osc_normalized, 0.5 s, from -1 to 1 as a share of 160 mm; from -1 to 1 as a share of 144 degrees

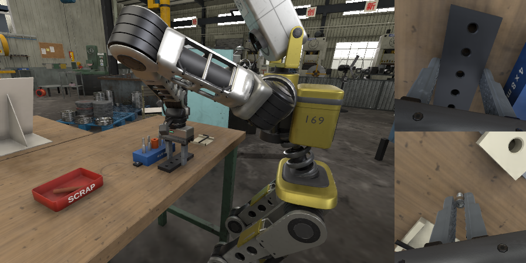R 438 -52 881, 0 0 -100, 73 -68 0, 12. L 326 164 865, 0 0 -100, 99 -12 0, 50. Base. Camera 4 704 1181, 39 -86 -32, -91 -42 2

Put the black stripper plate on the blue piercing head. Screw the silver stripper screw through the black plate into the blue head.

[0.000, 0.000, 0.000, 0.000, 0.000, 0.000, 1.00, 0.093, -0.011, 0.606, 0.000, 0.000, 0.000, 0.28, 0.000, 0.000, 0.000]
